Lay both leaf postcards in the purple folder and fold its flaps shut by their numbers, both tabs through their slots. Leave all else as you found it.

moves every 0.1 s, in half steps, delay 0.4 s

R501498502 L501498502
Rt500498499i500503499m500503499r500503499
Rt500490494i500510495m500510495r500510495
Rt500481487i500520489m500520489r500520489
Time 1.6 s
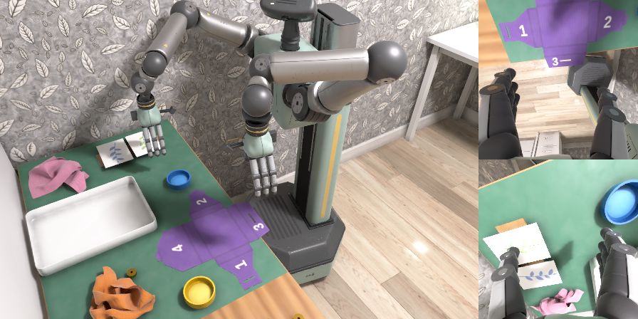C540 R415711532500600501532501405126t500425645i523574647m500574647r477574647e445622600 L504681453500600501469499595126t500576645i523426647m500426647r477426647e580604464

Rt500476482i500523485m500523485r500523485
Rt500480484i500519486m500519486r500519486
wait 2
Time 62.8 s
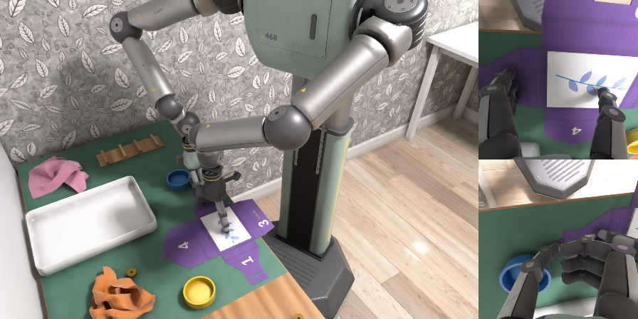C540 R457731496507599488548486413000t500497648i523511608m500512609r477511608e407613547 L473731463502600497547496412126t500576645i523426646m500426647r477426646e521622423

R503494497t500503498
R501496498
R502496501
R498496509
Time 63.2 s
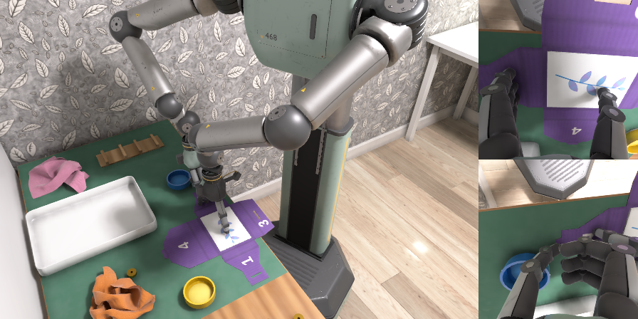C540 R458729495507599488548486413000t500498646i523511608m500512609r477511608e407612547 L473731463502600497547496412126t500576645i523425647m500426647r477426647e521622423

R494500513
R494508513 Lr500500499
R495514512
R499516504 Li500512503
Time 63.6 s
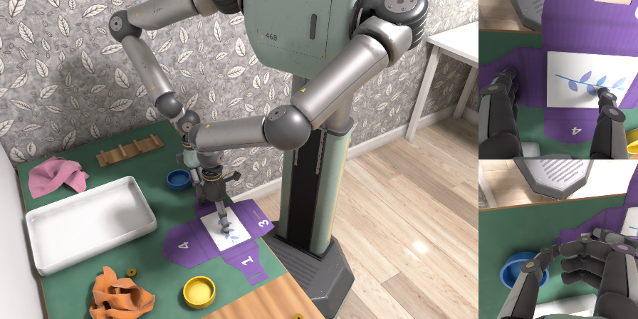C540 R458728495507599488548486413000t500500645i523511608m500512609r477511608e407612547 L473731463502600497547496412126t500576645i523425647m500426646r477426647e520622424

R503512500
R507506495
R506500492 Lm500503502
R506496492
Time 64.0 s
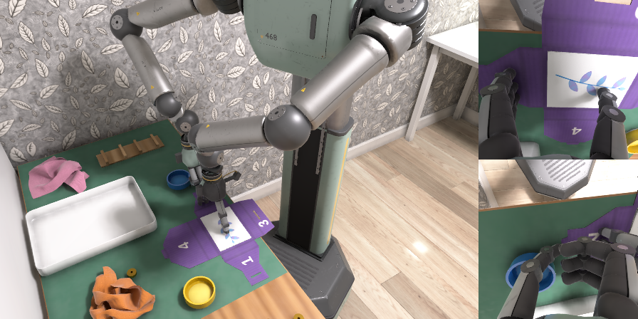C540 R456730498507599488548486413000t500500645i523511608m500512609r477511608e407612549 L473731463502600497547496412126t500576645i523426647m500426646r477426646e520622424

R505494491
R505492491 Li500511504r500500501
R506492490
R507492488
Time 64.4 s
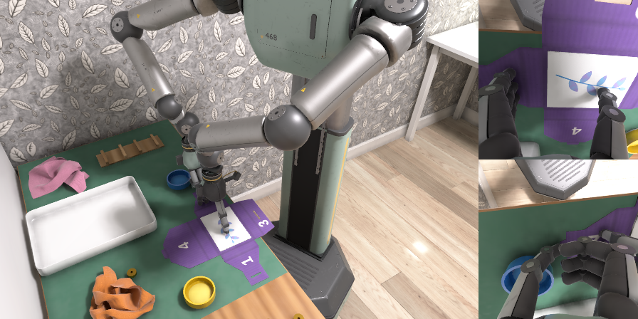C540 R457731497507599488548486413000t500500645i523511608m500512609r477511608e407613548 L473731463502600497547496412126t500576645i523426646m500426647r477426646e520622424

R507494488t500505498 Li500511504m500503501
R507496488t500507497
R509498486t500508496
R510500485t500509495
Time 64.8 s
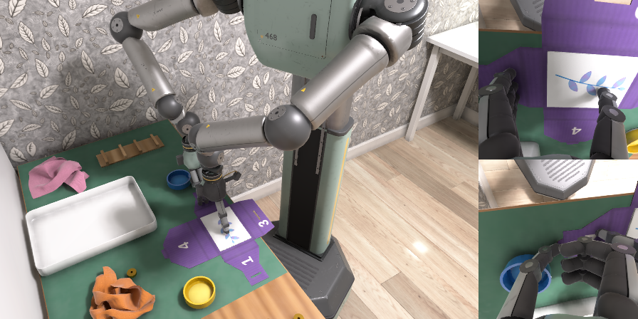C540 R458730496507599489548487413000t500496647i523511608m500512609r477511608e407613547 L473731463502600497547496412126t500576645i523426646m500426647r477426647e521622423

R510502485 Li500510504
R509504486
R509506486t500512494 Lr500499499
R507508488t500517492
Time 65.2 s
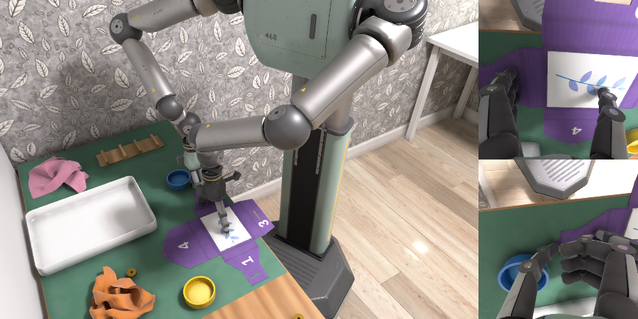C540 R458730495506599489548487413001t500492648i523511608m500512609r477511608e407614546 L473731463502600497547496412126t500576645i523427647m500427647r477426647e521622423

Rt500518492 Li500509503m500501500
R506502490t500518492 Li500508503
R506494490t500518492 L507510498
R504490495494500498500t500516492 L507498498i500507503
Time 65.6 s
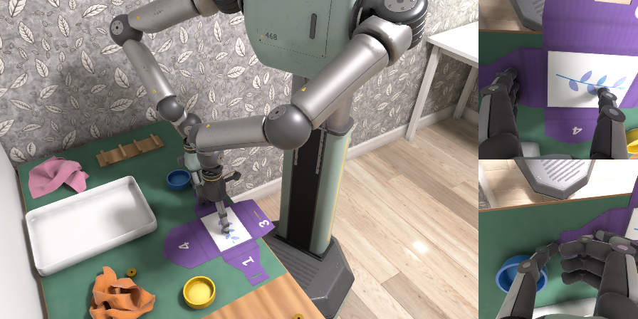C540 R458731494506599490548488413002t500492648i523511608m500512609r477511608e407614544 L473731462502600497547496412126t500576645i523427647m500427647r477427647e521622423

R502490501493500496500t500517491 L508486496m500499500
R498494512493500496500t500509495 L517480483i500503501m500498499
R494498516494500498500t500496503 L526480462i500499500
R496500515496500499500t500491505 L533486445499498502500i500494498
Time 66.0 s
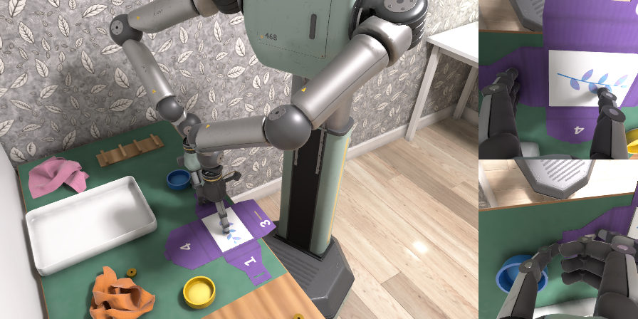C540 R458730494506599489548487413000t500497646i523511608m500512609r477511608e407614545 L473731462503600497547496412126t500576645i523430648m500428647r477426646e521622423

R498502509496500499500t500491505 L538494436502498501500i500493497m500499500
R499502504497500497500 L541498430
R499502504497500497500 L540500434503500500500i500497498
R501502506 L535504443
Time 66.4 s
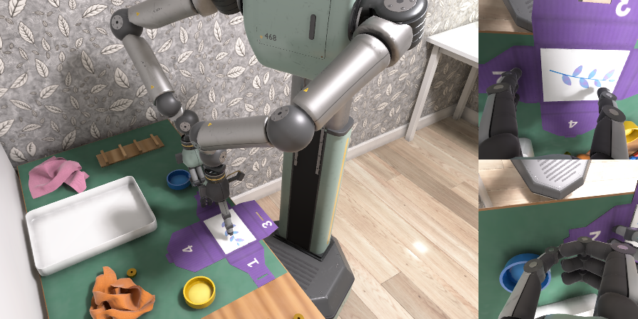C540 R457730496509598485548482414000t500507641i523511608m500512609r477511608e407612550 L477728456503600493547492412126t500576645i523433650m500427646r477426646e522620420

R501502506 L526510457502498501500e527492473
L515518476
R502502501 L505520494
L503512500
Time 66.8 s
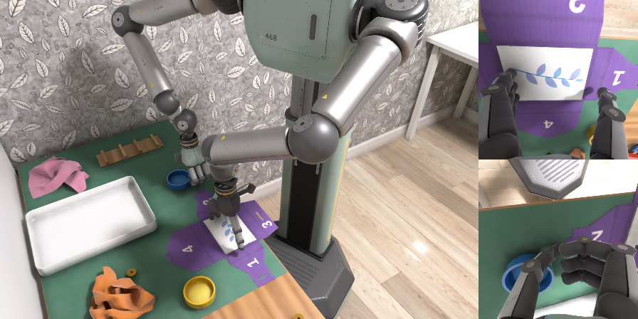C540 R457730497510598482547480414000t500501645i523511608m500512609r477511608e408611554 L485728442503600495548494412126t500575645i523427647m500426646r477426646e532617408

L503506500
Lr500501501
Li500501501
L504500501m500502501
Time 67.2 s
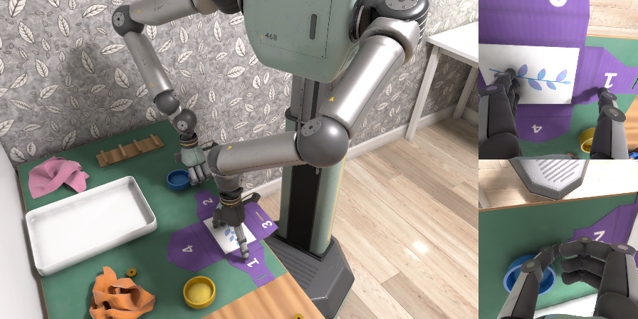C540 R456731498510598482548480414000t500500645i523511608m500512609r477511608e408610554 L487731437502600496549495413126t500576645i523426646m500425646r477425646e536617404

R501498498502498501500 L503488503
R501498496503498503500 L499478510
R502498494505496504500 L486478533496500499500
R502498494505496504500e496504473 L472488555496498499500m500499500
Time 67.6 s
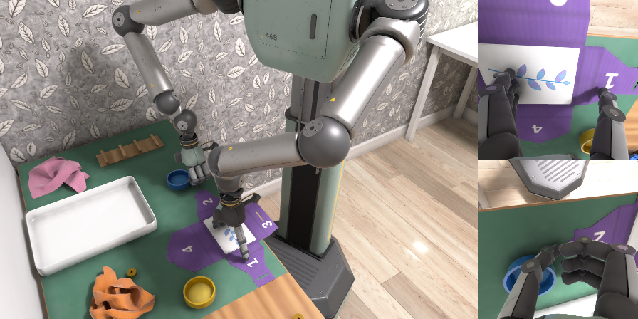C540 R456731498510598482548480414000t500500645i523511608m500512609r477511608e408611554 L487731437502600497549496413126t500576645i523425646m500425646r477425646e536617404

R501500496506496502500 L466496568498496499500
R503500497506496502500 L464498571498496499500
R503498497503498503500 L465498573497496500500
L468500570497498500500
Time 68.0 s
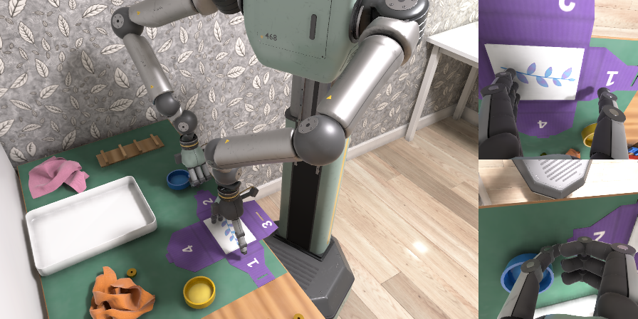C540 R456731497509598485550483415000t500500645i523511608m500512609r477511608e408611552 L485727442503600495549494413126t500576645i523426647m500427647r477426647e534616405

L479510547
L487518528500498500500
L497526510
L500528503500500500500e493508518
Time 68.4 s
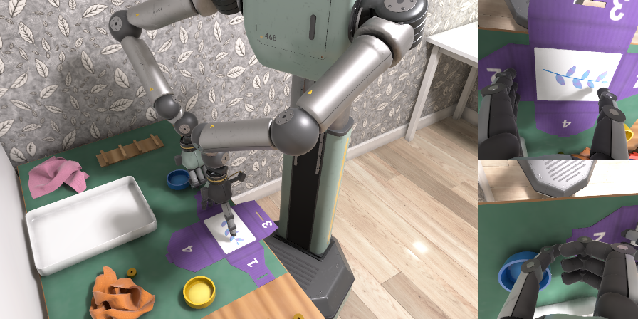C540 R456731496508599488552486416000t500500645i523511608m500512609r477511608e407612548 L477727457504600493551493415126t500576645i523426647m500425647r477426647e524620417

L503518500m500501500
hold
Li500501500r500500499
hold
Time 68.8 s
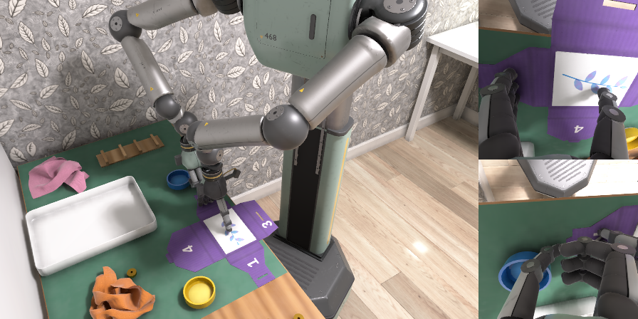C540 R456731496507599488552486416000t500500645i523511608m500512609r477511608e407612548 L474731463504600494552493415126t500576645i523426647m500425647r477426647e520623425

Lm500502500
hold
R502500501 Li500501501
R503500503
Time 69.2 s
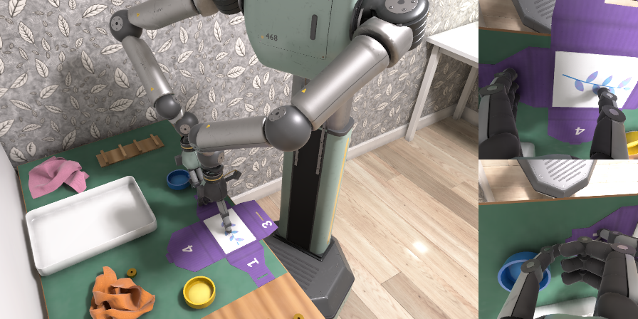C540 R456731496508599488552486416000t500500645i523511608m500512609r477511608e407612548 L474731463503600497552496414126t500576645i523426646m500425646r477426647e521622424

L504512501r500500501
hold
Lm500502501
hold
R501502498
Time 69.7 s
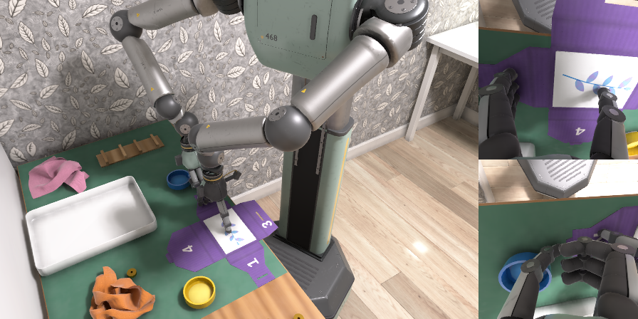C540 R456731496507599488552486416000t500500645i523511608m500512609r477511608e407612548 L474731463503600497552496414126t500576645i523426646m500426646r477426646e521622424

R504506495500502500500
R508506491
R510504488 Lm500502502
R512504486
R512502486
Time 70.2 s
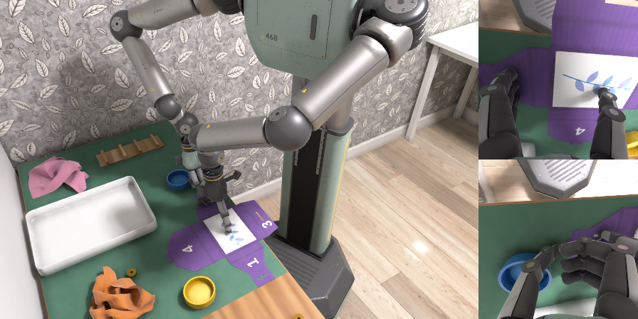C540 R457731496507599488552486416000t500500645i523511608m500512609r477511608e407612548 L474731463503600497552496414126t500576645i523426646m500426646r477426647e521622423

R509500489t500498501 Lm500502501
R508498491t500499501
R506496492 Lr500499499
hold
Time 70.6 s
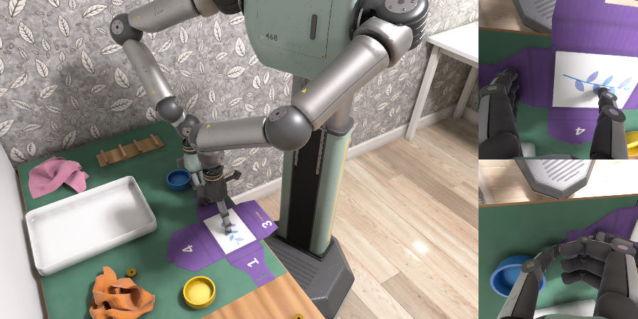C540 R458732494507599488551486415000t500501644i523511608m500512609r477511608e407614545 L474731463503600497552496414126t500576645i523426647m500426647r477426647e521622423

Rt500502499 Lm500502500
Rt500503499
Rt500504498
Rt500505498
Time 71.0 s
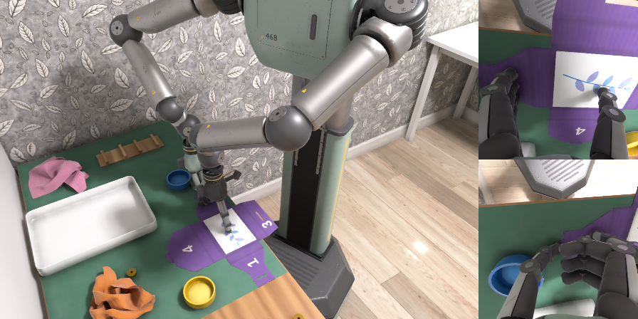C540 R459731493507599488551486415000t500497646i523511608m500512609r477511608e407614544 L474731463502600497552496414126t500576645i523426647m500426647r477426647e521622423

R503498500
R504494498t500506498
R503492497t500506497
R504490495t500506497
R505492494t500506497
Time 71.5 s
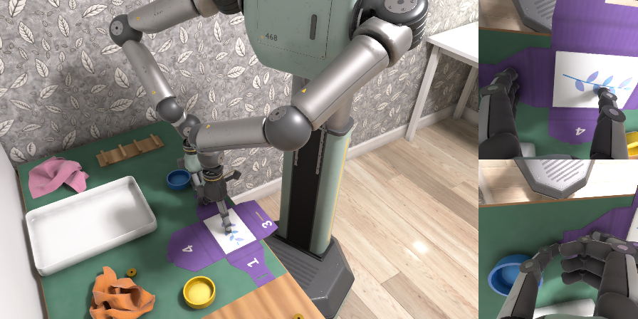C540 R459731493507599488551486415000t500497646i523511608m500512609r477511608e407614544 L474731463503600497552496414126t500576645i523426647m500426646r477426646e521622423

Rt500506497
Lr500499500
R504498498
hold
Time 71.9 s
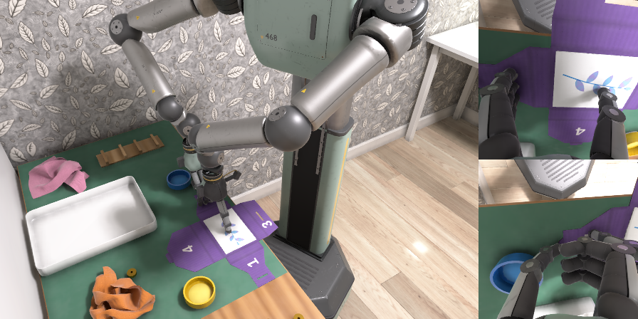C540 R459730493507599488551486415000t500499646i523511608m500512609r477511608e407614544 L474731463503600497552496414126t500576645i523426647m500426646r477426646e521622423

hold
Rt500501500
Rt500499500
R501500498
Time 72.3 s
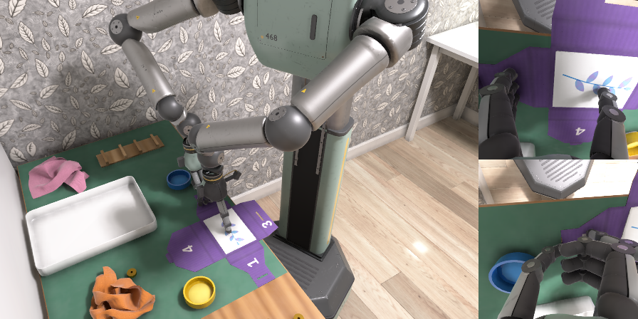C540 R459729492507599488551486415000t500503644i523511608m500512609r477511608e407614544 L474731463503600497552496414126t500576645i523426646m500426646r477426646e521622423

R503502497
R504502495t500499501
R504502495t500498501
R504502495
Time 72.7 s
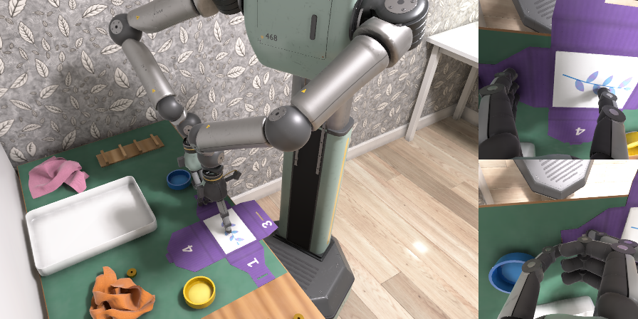C540 R459729492507599488551486415000t500503644i523511608m500512609r477511608e407614544 L474731463503600497552496414126t500576645i523426646m500426646r477426646e521622423

R504502495t500497502
R505504494 Lm500503501r500500501
R505506494 Lm500503502
R504506495t500498501
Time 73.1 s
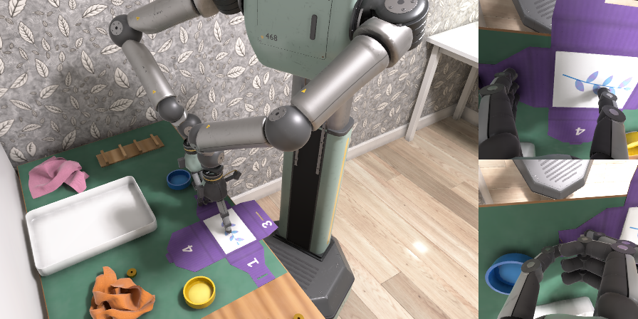C540 R460730491508599488551486415000t500502644i523511608m500512609r477511608e407614543 L474731463503600497552496414126t500576645i523426646m500426646r477426646e521622423

R504506498
R503504500 Lr500500499
R503506500
R502502501 Li500501501m500503501r500500499
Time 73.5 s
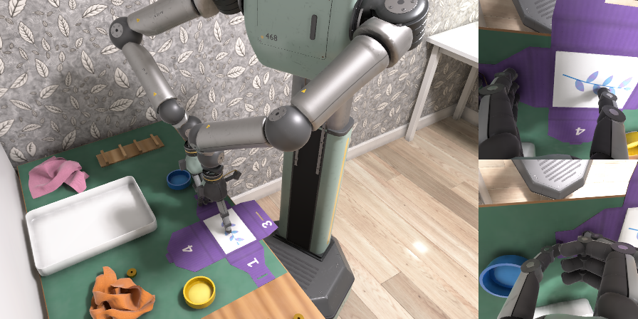C540 R460731490507599488551486415000t500500645i523511608m500512609r477511608e407615542 L474731463503600497552496414126t500576645i523426647m500426647r477426647e521622423

R500496503
R498492506500500500500
R494490510498500499500
R494494513497500497500t500500499
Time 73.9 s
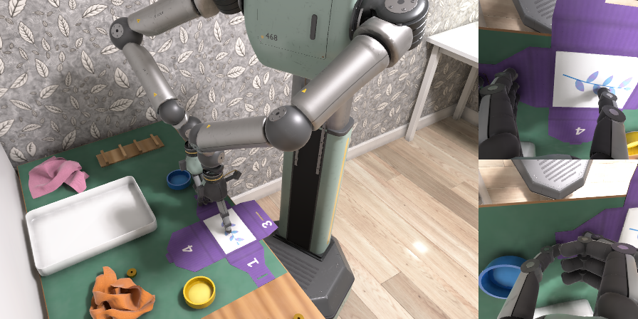C540 R460731490507599488551486415000t500500645i523511608m500512609r477511608e408616542 L474731463502600497552496414126t500576645i523426647m500426647r477426647e521622423

R494496513496500499500t500501499
R494500513496500499500 Li500501500m500503500
R495502512497500497500
R498502509495500496500
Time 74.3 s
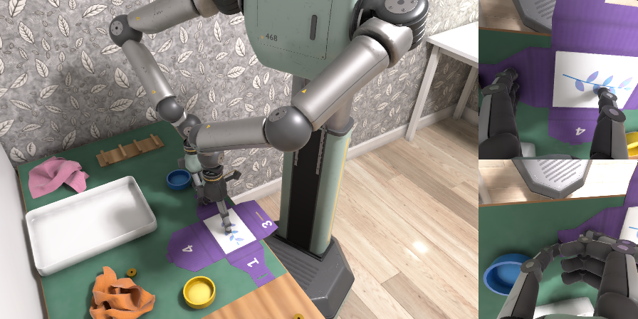C540 R459730491508599487551485415000t500499646i523511608m500512609r477511608e407614544 L474731463503600497552496414126t500576645i523426647m500426647r477426646e521622423

R498502506
R499500504496500499500
hold
R502498501500500500500
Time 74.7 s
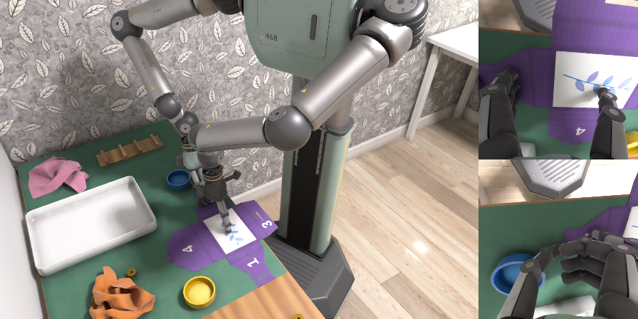C540 R458730494510598484551481416000t500500645i523511608m500512609r477511608e407612549 L474731463503600497552496414126t500576645i523426647m500426646r477426646e521622423

hold
R501500498 Lm500502502r500501501
hold
L506502499
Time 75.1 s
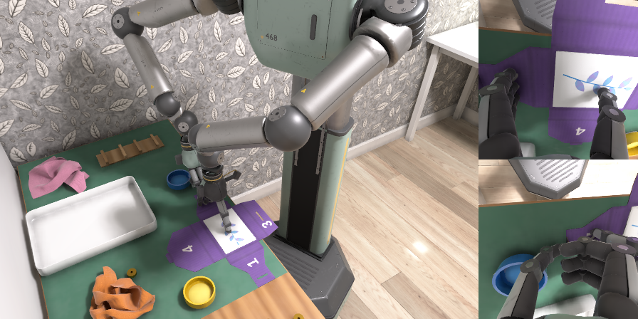C540 R458730495511598482550479416000t500500645i523511608m500512609r477511608e407612552 L474731463503600497552496414126t500576645i523426646m500426646r477426646e521622423

R502500501 L506488499m500502501
R503502500 L514480486
L527478465m500501500
R504502498 L540484442497500500500i500499500m500499499r500500499
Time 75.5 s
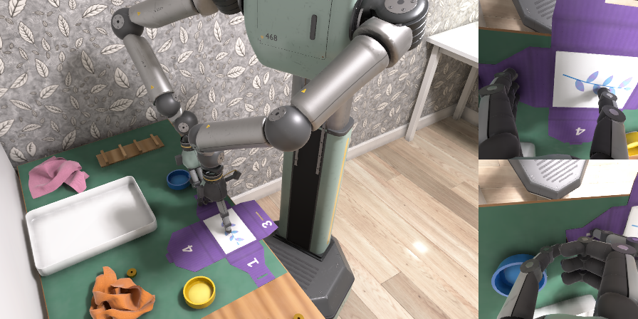C540 R458730494511598482550479416000t500500645i523511608m500512609r477511608e407612551 L474731463503600497552496414126t500576645i523426646m500426647r477426647e521622423

L546492429502500501500
L548498423
L548498423r500499500
L544502435502502501500
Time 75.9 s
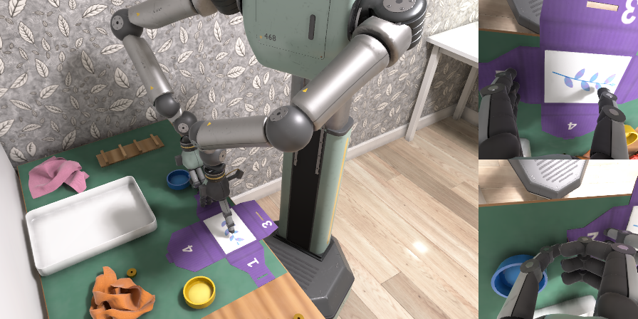C540 R457731494511598482550479416000t500500645i523511608m500512609r477511608e407612551 L477728458504600493552492415126t500576645i523427647m500428648r477427647e522620420

L538508446e542488462
L524514465
L510520485
L504518498
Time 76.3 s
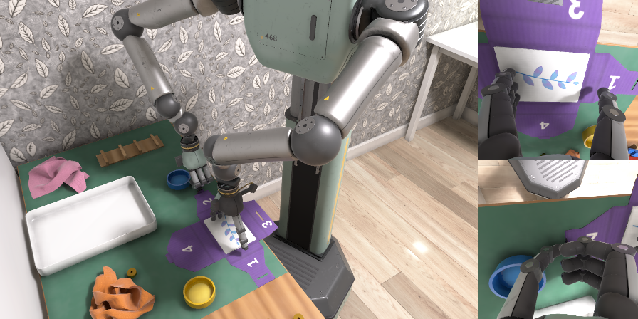C540 R458731494511598482550479416000t500500645i523511608m500512609r477511608e408612551 L487727441503600494552494415126t500576645i523426647m500427647r477426646e533618407

hold
Li500501500
R503498500 Li500502500
hold
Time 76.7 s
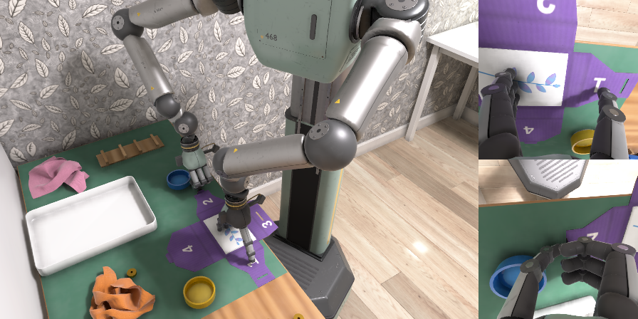C540 R458731494511598482550479416000t500500645i523511608m500512609r477511608e408612551 L491731435502600495551495414126t500576645i523425647m500426646r477426647e539617402

R504502498
R504508495 Li500503501
R508508491
R512504486e498506475 Lr500501501
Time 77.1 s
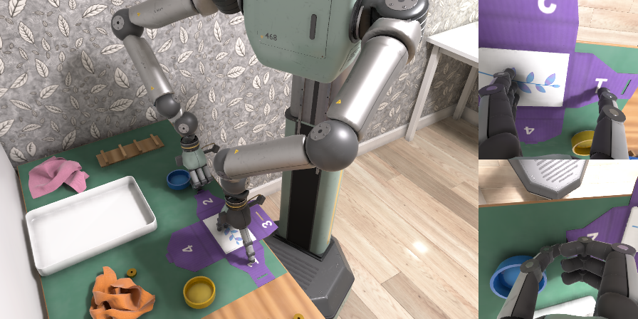C540 R458731494511598482550479416000t500500645i523511608m500512609r477511608e408612551 L491731435502600496551496414126t500576645i523425646m500426646r477425646e540617401

R514502483t500499501e498506475 Li500503502m500501501
R511500483t500498502
R509498489 Li500504502r500502500
R506496492
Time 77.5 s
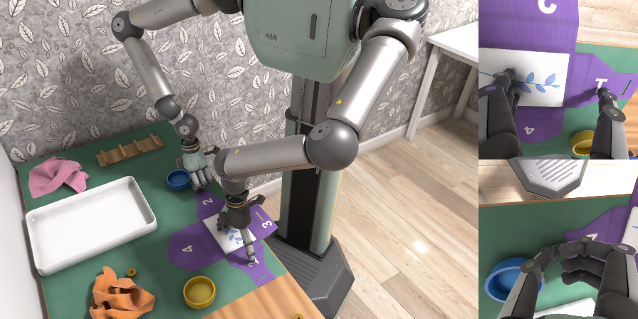C540 R459732493511598482550479416000t500501644i523511608m500512609r477511608e408613550 L491731435502600496551496414126t500576645i523425646m500426646r477425646e540617401

hold
R505498497
hold
hold
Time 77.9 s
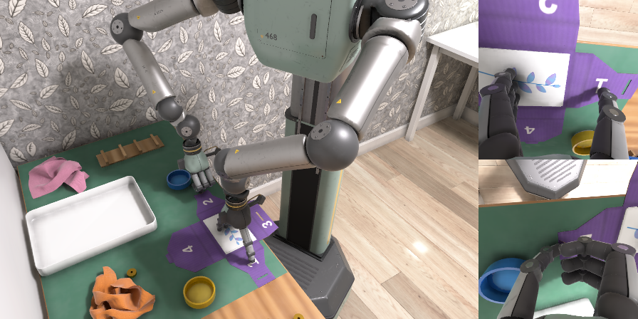C540 R460731491511598482550479416000t500499645i523511608m500512609r477511608e408614546 L491731435502600496551496414126t500576645i523426647m500426647r477426647e540617401

R504492498t500502499 Lm500499500
R504484498t500503499 Lr500500501
R505476497502500501500
R505472494t500504498
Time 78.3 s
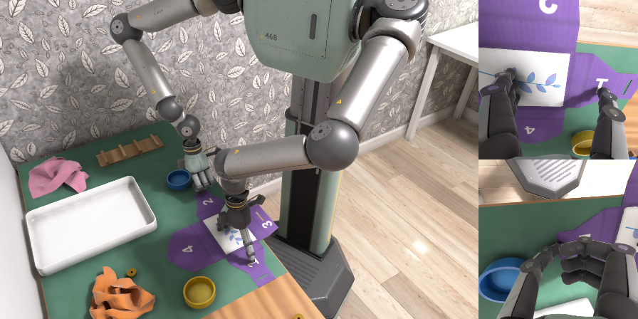C540 R460731491511598482550480416000t500498646i523511608m500512609r477511608e407614546 L491731435502600497551496414126t500576645i523426647m500427647r477427646e540617401

R509464489502500501500 Lr500501500
R511458483503500503500t500504498 Li500504501m500500499
R515458479t500505498
R519458474 Lm500499499
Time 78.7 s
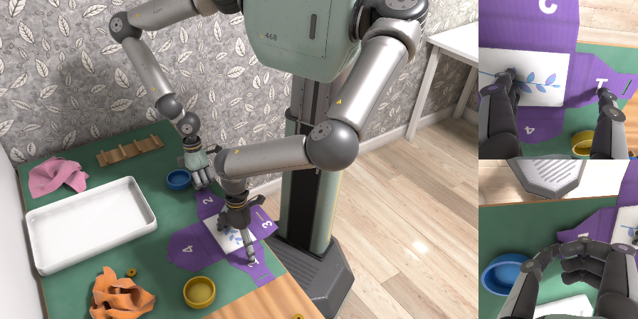C540 R460728490510598483550480416000t500498646i523511608m500512609r477511608e407613546 L491731435502600496551496414126t500576645i523426647m500426647r477426647e540617401

R520462470t500506497
R518466476
R500480503
R482498537
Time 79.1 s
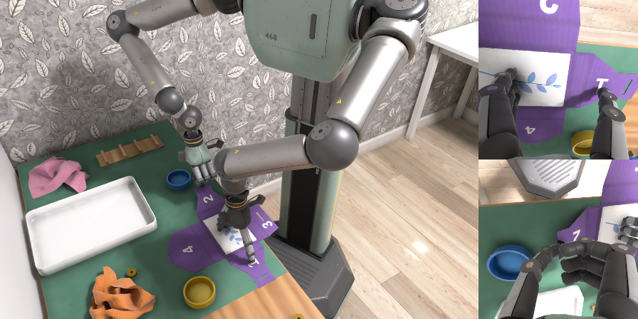C540 R462720487509598485551482416000t500498646i523511608m500512609r477511608e406611544 L491731435502600496551496414126t500576645i523426646m500427647r477427647e540617401

R474530553t500499500e503488549 Li500504502m500499500
R476558545t500497501
R484576526500500500500
R498578506 Lr500499500
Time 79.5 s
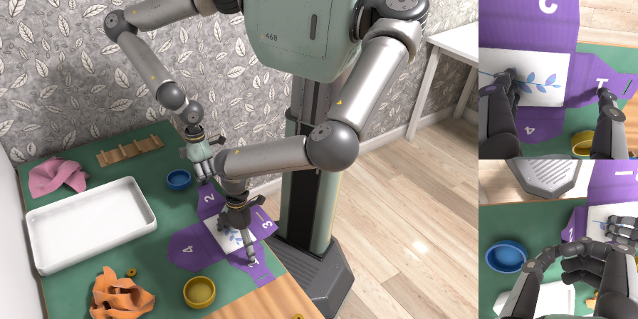C540 R463714485509598485551482416000t500503644i523511608m500512609r477511608e405609541 L491731435502600497551496414126t500576645i523426646m500426646r477426647e540617401

R516548477
R529510456
R526474459
R519452474502500501500
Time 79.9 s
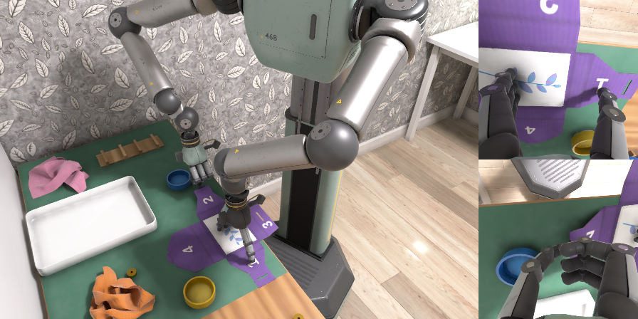C540 R458727494509598485551483415000t500501644i523511608m500512609r477511608e406610549 L491731435502600496551496414126t500576645i523426647m500426646r477427647e540617401

R516446477e493484468
R518448476502500501500
R520452470503500503500 Lm500501501
R524456462
